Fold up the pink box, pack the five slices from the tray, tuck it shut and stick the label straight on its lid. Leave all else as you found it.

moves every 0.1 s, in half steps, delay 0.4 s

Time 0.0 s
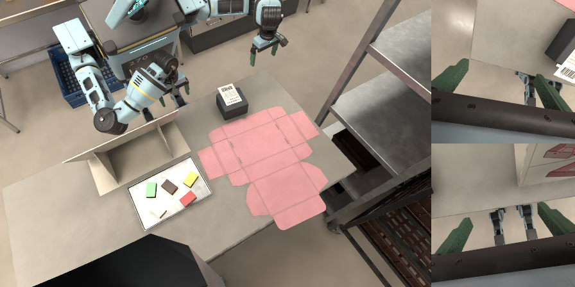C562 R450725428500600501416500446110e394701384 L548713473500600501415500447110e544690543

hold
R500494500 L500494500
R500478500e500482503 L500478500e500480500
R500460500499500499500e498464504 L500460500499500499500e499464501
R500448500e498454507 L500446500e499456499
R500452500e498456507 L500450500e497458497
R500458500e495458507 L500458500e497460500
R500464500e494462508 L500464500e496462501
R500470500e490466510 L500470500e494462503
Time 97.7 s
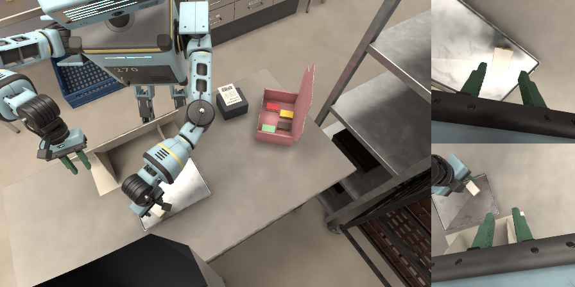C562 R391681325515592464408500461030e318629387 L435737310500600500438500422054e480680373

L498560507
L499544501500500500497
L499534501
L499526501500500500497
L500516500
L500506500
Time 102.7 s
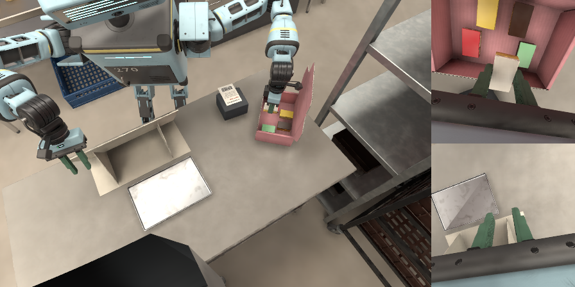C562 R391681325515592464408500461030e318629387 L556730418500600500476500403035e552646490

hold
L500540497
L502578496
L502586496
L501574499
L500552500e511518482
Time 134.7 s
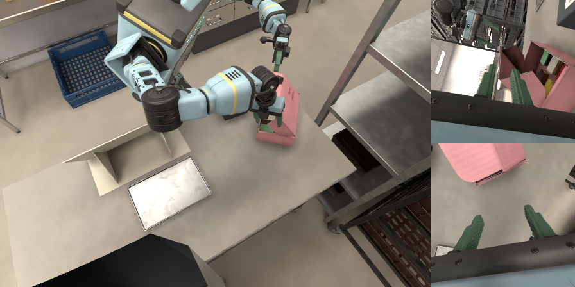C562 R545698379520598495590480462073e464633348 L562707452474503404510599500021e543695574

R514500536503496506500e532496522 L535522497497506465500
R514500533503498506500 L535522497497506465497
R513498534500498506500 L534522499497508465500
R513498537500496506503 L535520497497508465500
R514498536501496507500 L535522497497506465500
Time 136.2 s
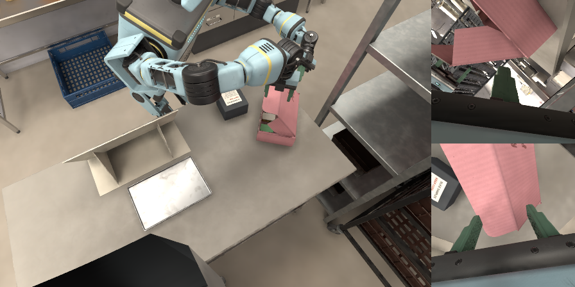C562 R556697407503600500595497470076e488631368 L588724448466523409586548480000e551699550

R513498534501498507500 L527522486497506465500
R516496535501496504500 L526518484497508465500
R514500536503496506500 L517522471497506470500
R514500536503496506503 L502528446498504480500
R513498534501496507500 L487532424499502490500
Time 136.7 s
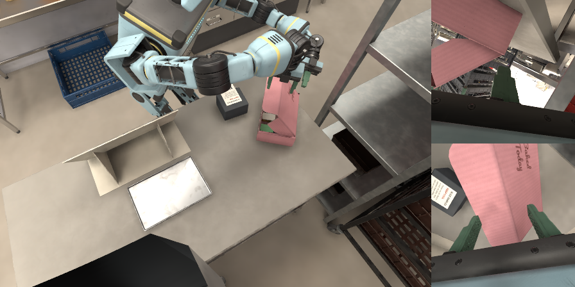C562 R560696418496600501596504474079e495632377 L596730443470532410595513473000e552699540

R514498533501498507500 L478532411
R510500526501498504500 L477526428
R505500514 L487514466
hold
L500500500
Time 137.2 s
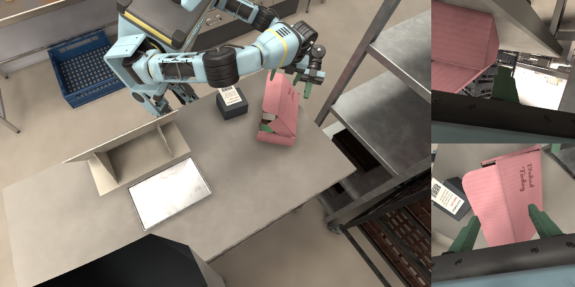C562 R563696426491600502597510477082e501635387 L595737428471534410595500469000e551700523

hold
hold
hold
R494534503e500504497 L490500498
R489568502 L482500495
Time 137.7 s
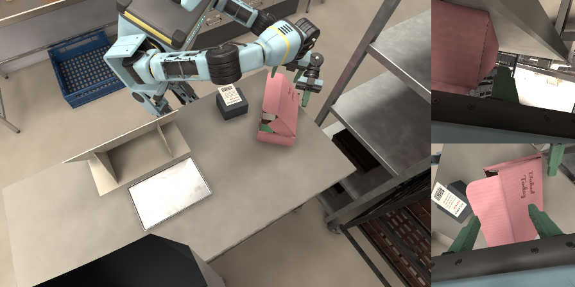C562 R564696428490599502597510477082e502636388 L594739424471534410595500470000e550701519

R480572505499500501500 L479500492500498500500
R474558505 L480498494
R476554506500500497500 L486500497
R477554505499500493496e495508483
R486546502496500484500e489494483
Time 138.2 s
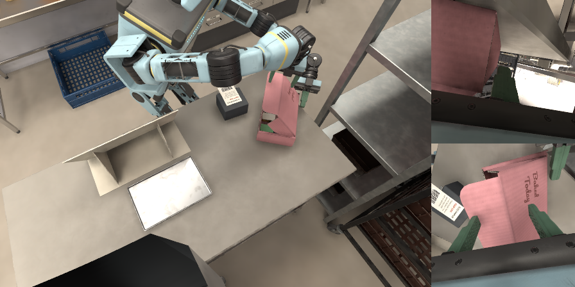C562 R561708429490599502597510477082e502639387 L590739422472534410596500470000e550702522

R493534501495500477493
R500526500493500471500 L499500499
R507518499491500467490
R513510496491500464500
R516506496491500464490e490470504
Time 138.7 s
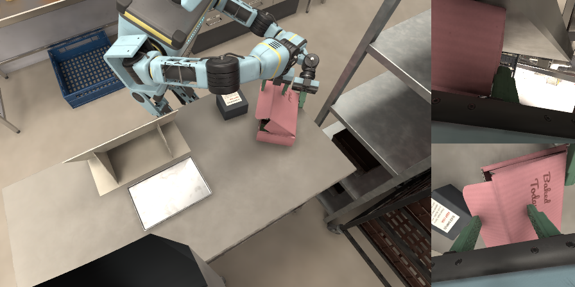C562 R556720430503600499597497477071e500640382 L589739422472534410596500471000e550703524

R517506495491500464500e491466511
R516508496491500464500e497476514
R509514498491500470500e500486511
R501518499495500477500
R497522500495500483500
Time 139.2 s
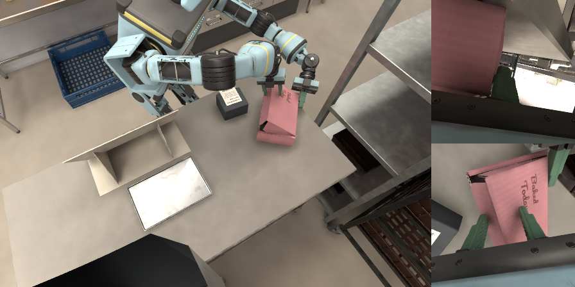C562 R559722429534594492591465479052e497633381 L589739422472534410596500471000e550703524

R497520500496502484500e507516499
R497516500499502499500e506516497
R499512499502500514495
R500510500505500523500
R501506499506500524500
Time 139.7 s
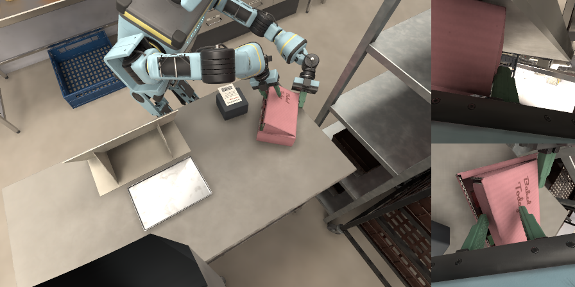C562 R558726430549587489584450481052e498633383 L589738422472534410596500471000e550703524

R501506499504500519500
hold
hold
R503504497
hold
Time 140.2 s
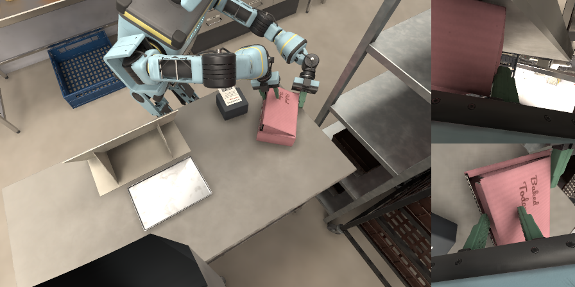C562 R557728430534594492591465479048e499635382 L589738422472534410596500471000e550703524

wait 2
R497506500502502514510
R490506501506502527516
R487510501507500534500
R489514502509500533503
R489520502509500530500e514530503
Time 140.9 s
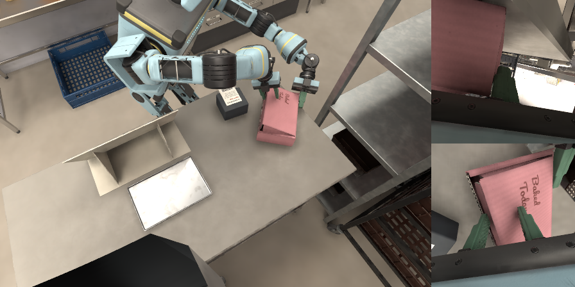C562 R557728430531595492592468479049e499636382 L589738422472534410596500471000e550703524

R491522502506500524500e511528506 L500500500
R493522501502500517500
R496520501501500513500
R496516501502500509500
R499512501503500506500
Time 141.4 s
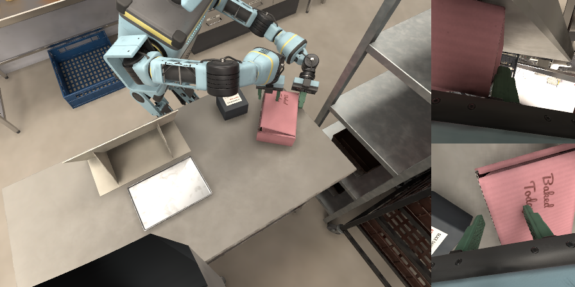C562 R554732430505600499597495477066e501643381 L589739422472534410596500470000e550703524

R499508501501500504500
hold
hold
R499504501
R499508501
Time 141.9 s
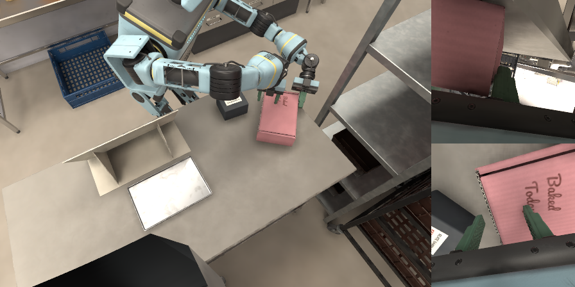C562 R554735430499600500597501477066e503647382 L589738422472534410596500470000e550703524

hold
hold
R497478500499498501500 L511464533500498500500
R497450500500498500500 L520426566500498500510
R499432501500498497500e486458494 L501414581502496509507e519460603
R496440501 L467430571508496523514
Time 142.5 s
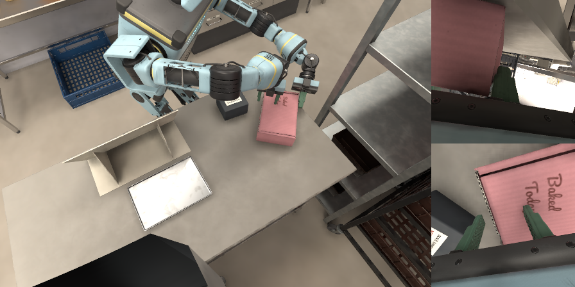C562 R554735430499600500597501477066e503648382 L589738422472534410596500470000e550703524

R497462500 L436450554514496539500
L414466539518496552517
L402474533518496557500
L400474533519494559510
L398476534520494557500
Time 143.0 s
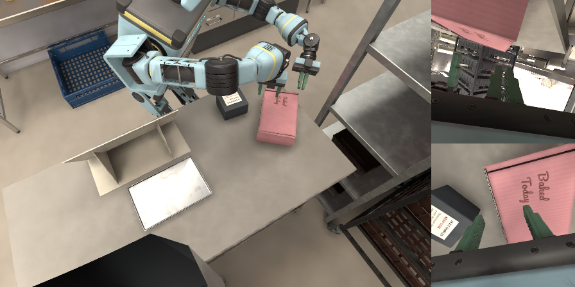C562 R553722431500600500598500478066e500640381 L581720440469535412594522475021e553695549

L400478533520494557500
L400488530519494559500e485482549
L400500530519496559500
L401510531519496559500
L402518533519494559503
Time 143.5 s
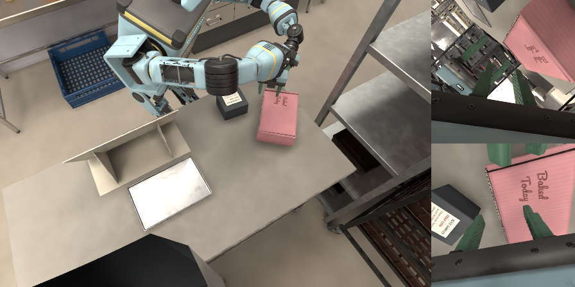C562 R553722430500600500598500478066e500640381 L557714448458532415574566488034e549690565

L404522532520494557500
L403522530519494556500
L403522530519494556500
L410520529518494554500
L444512519511498533500
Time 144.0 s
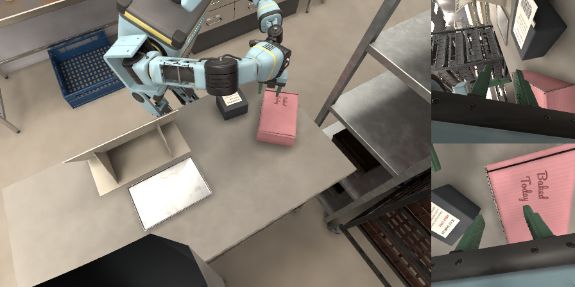C562 R553722430500600500598500478066e500640381 L528717457447520417524597509037e543690577

L481504506505500512500
hold
hold
L500500500
hold
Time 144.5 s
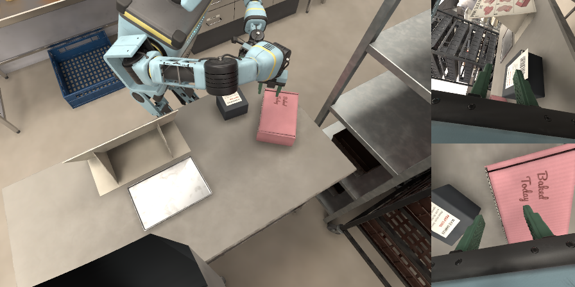C562 R553722431500600500598500478066e500640381 L513720462445512417492598520037e538693582

L499512499
L497532497
L496548496
L495552494
L488544484500500500496
L476530465e511524465
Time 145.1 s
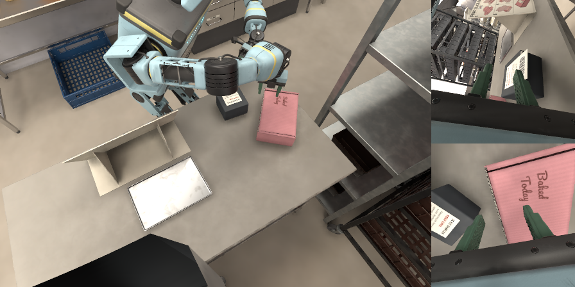C562 R553722430500600500598500478066e500640381 L513722462445513417493598520037e538695582

R500500500 L473516456500500500493
L476508462
L484504477
L493502490
hold
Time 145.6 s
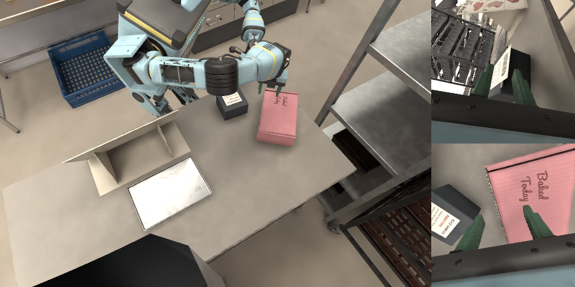C562 R553722430500600500598500478066e500640381 L508733456445512418492598519025e539702575

L500500500
L500500500500500500474
hold
hold
hold
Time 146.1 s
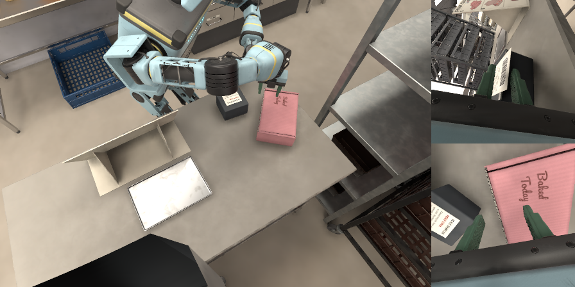C562 R553722431500600500598500478066e500640381 L506733452445512417492598519025e540704572

hold
hold
hold
hold
R504498480507510493490 L497494506
R506494459516520488482 L495484510
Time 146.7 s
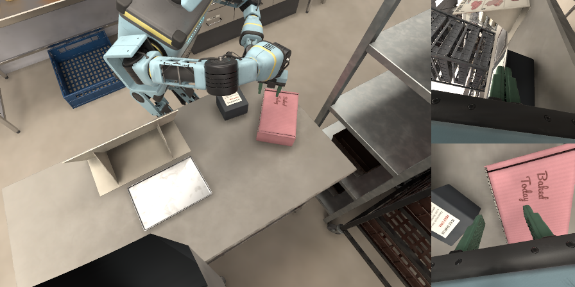C562 R553722431500600500598500478066e500640381 L506733452445512417492598519000e539704572

R508492449522524485500e456500432 L498464510
R508494452522526485492e457502439 L504448504
R509494451520526487500e454504442 L510440499
R509494451520524487492 L519440491500496500500
R508492449520524484500 L539444472504478507500
R508492449520526484492 L561450449508458512500
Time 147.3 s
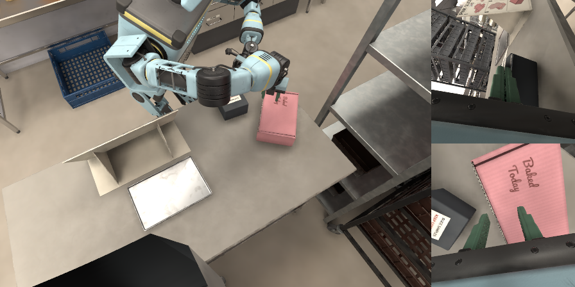C562 R555721420512598514591495460040e492640368 L506725454445512418493598520000e541699574

R508494449520526487500 L575458434511448515500
R510492449520524487492 L584462425512444516500
R510492449522524485500e451516458 L591470424512442516500
R509492448522526485493e449514463 L592480423512442516500
R509492448520526487500 L595492420511446515500
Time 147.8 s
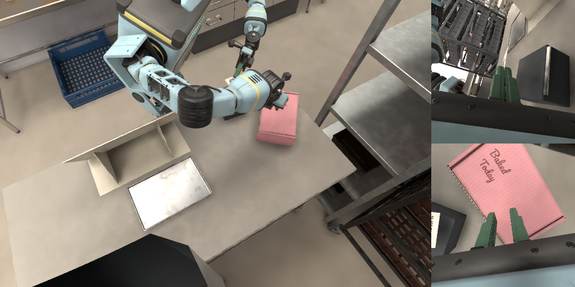C562 R557719406530591527579493439017e479644353 L521712442471515405478595522000e547690571

R509492448519524485493 L600502416512450513500
R509492448519524485500 L602510416512452513500
R508490449519524485500 L595512420509454513500
R506494468513514491500 L559508451507470507500
L520504484
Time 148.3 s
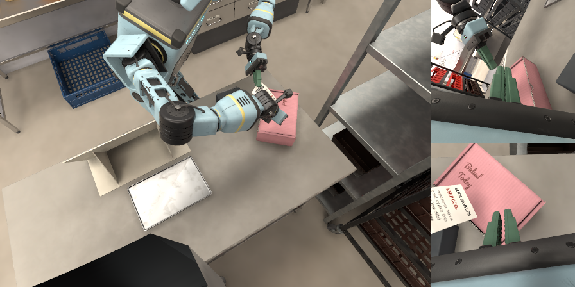C562 R559717393547581534563496423000e466649344 L543708423512524404457589517000e558677548

hold
hold
hold
hold
L500502497
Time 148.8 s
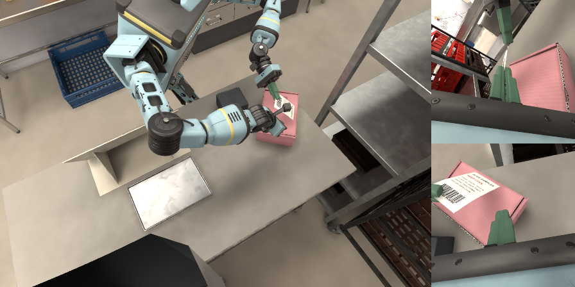C562 R561716387556574536554500416000e460652340 L557710413531530410450586511000e559675535

hold
hold
hold
L501524504
R503502506 L501544507
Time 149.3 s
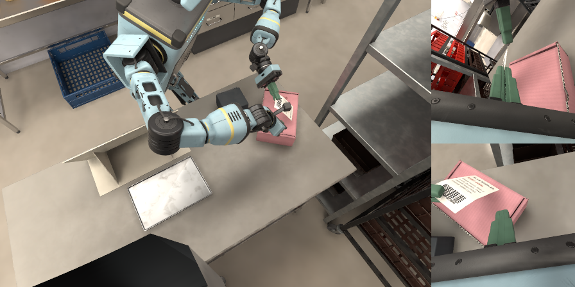C562 R560716387556575536555500416000e460652341 L557710412531530410450586511000e559676534

R526508534e538490517 L500548506e494536503
R548514564e571486535 L496538504e496528498
R559518582e584490547 L490534504e494526500
R558522580e580496551 L487530504e494526500
R547530563 L486526502e493524498
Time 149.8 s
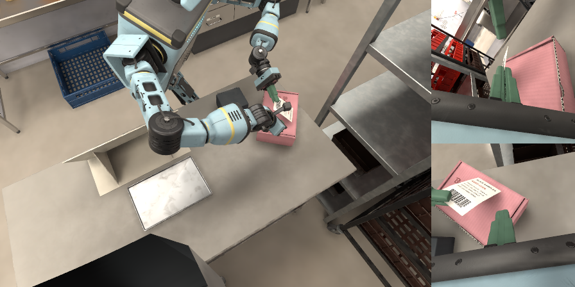C562 R562716389556574536555500416000e463651342 L557717413531530410450586511000e558681535

R531542542 L486526502e494522500
R516544520 L489522502e493520498
R504548507 L489524502e494520500
R501528499 L493514501e496512498
hold
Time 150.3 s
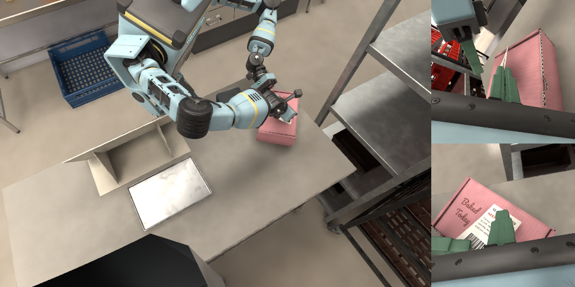C562 R576723407556574536555500416000e482652354 L553725414531530410450586511000e557688535

R500498500
hold
hold
hold
hold
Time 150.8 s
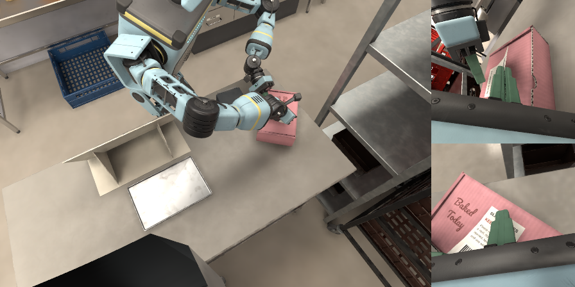C562 R576730408556574536555500416000e484655355 L552728414531530410450586511000e556690535

L501500501
hold
hold
hold
R500510500
R500520500
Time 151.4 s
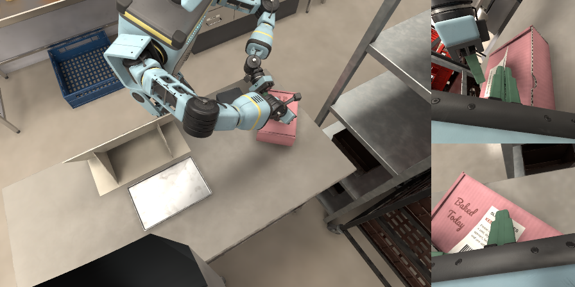C562 R576730408556574536555500416000e484655355 L552728414531530410450586511000e556690535

R500520500 L500500500
R501512499
R500506500
hold
hold
L497496500500500500510
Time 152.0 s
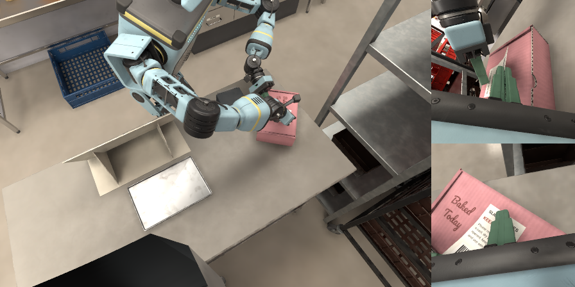C562 R576733408556574536555500416000e485657355 L552728414531530410450586511000e556690535

L497492503500500500509
L494490517
L487486533499500501504
L485476549
R501502499 L489466559500500500509
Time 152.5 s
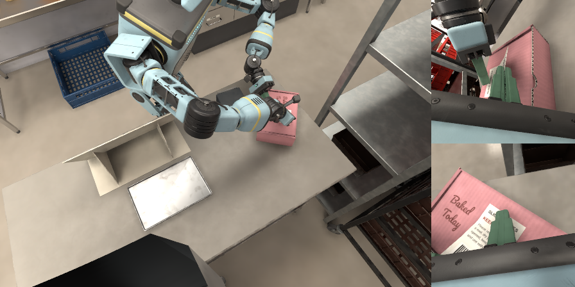C562 R576733408556574536555500416000e485656355 L552728414531530410450586511008e556690535

R501496499 L490456569e500460568
R497490500 L491448579500500500509e496452578
R473490506 L492440583e490450586
R451498512e475492479 L491444579e483454584
R463502510e477504481 L494464549
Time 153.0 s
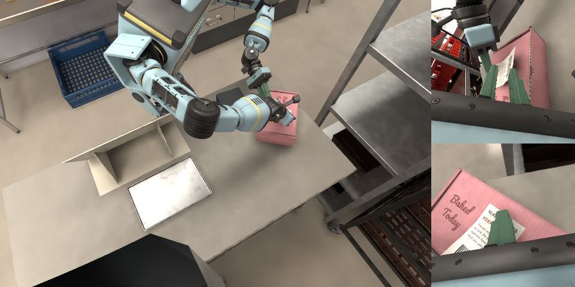C562 R576733408556575536555500416000e484657355 L549720428531530410449585511021e556685549

R486508502e495510494
R500512500 L501502499
R501512499
R500496500
R496490501
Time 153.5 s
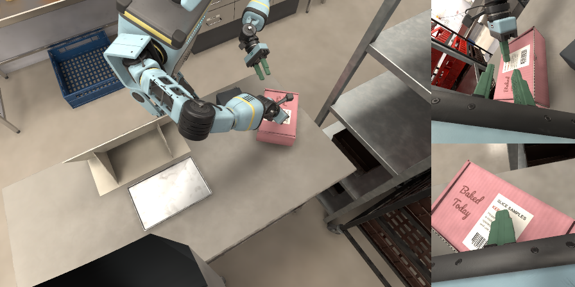C562 R569732410556574536555499416000e481655352 L547709444531530410449586511030e553676565

R476488506
R456496508500502500500
R464504506
R486508502
R499512501
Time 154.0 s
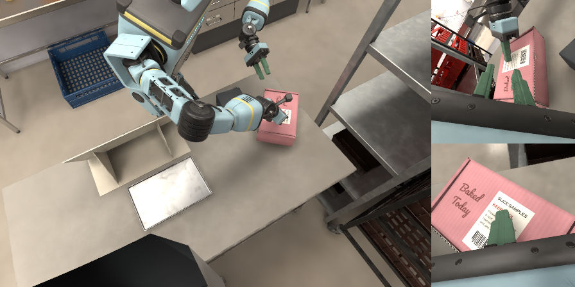C562 R568732410556574536555500416000e479655351 L547709443531530410449586511030e553676565

R501510501
R501498501
R496488501
R473488506
R452496509
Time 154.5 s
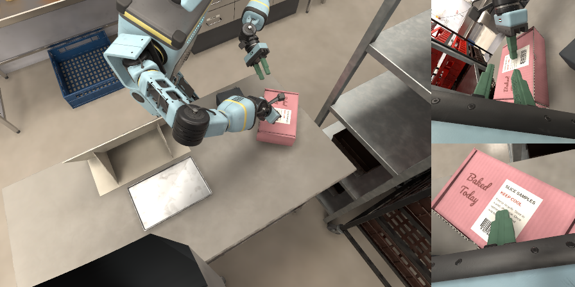C562 R562734411556574536554500416000e477657349 L547709443531530410449586511030e553676565

R463504507
R486510502
R500512503
R501510501
R500506500
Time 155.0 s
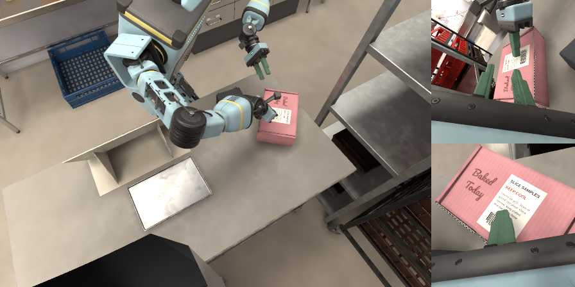C562 R556732413556575536554500416000e472658346 L547709443531530410449586511030e553676565

hold
hold
R496468496e494466500
R490436490500500500511
R480424475
